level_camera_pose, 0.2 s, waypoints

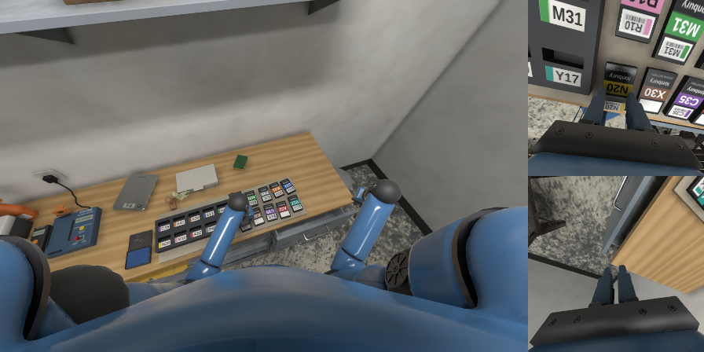R 400 686 304, 15 96 26, -86 0 51, 13. L -93 822 265, 0 100 0, 93 0 36, 37. Base. Camera 869, 0 84 54, 100 0 0
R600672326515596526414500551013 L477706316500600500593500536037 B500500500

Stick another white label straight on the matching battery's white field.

L477707317500600500593500536032
